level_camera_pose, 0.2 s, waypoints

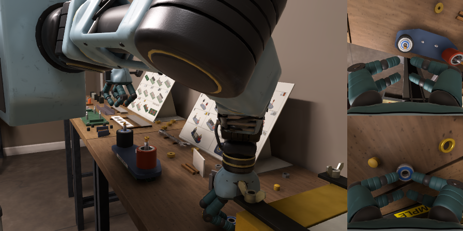R 126 333 474, 0 100 1, 100 0 -3, 19, tips 19 -17 109, 19 18 109, -19 10 105, -19 -10 105. L -171 167 857, 0 100 0, 68 0 -73, 16, tips 19 16 109, 19 -16 109, -19 -16 109, -19 16 109. Base. Camera 334, 1 21 98, 100 -3 0
R532583368500600501600500497019t500500500i500500500m500500500r500500500 L457542464500600500568500427016t500500500i500500500m500500500r500500500 B500500500

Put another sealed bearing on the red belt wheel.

R532581369500600501600500497005t500506497i500492496m500500501r500500501
